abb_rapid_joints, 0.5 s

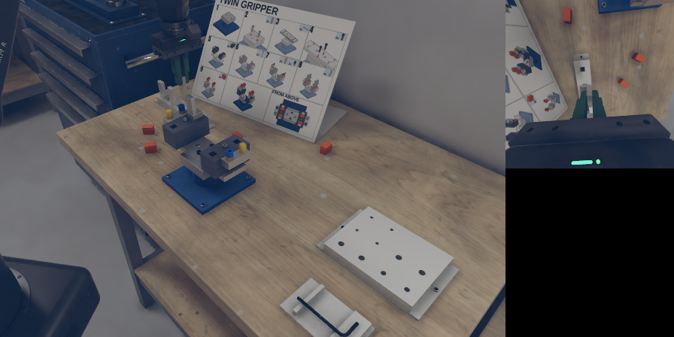R joints 3 60 51 0 69 125, 724 -104 928, 0 0 -100, -79 61 0, 9. Torso joints 494. Base. Camera -166 -437 1386, 77 13 -63, 16 -99 -1
MoveAbsJ [3.4,60.4,50.8,0.0,69.0,124.5], vmax, fine, tool0;
g_MoveTo 8.9;
Set_torso [493.7];
Set_base [0.0,0.0,0.0];

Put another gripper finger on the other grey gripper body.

MoveAbsJ [9.8,48.6,66.2,0.0,65.4,118.0], vmax, fine, tool0;
g_MoveTo 0.0;
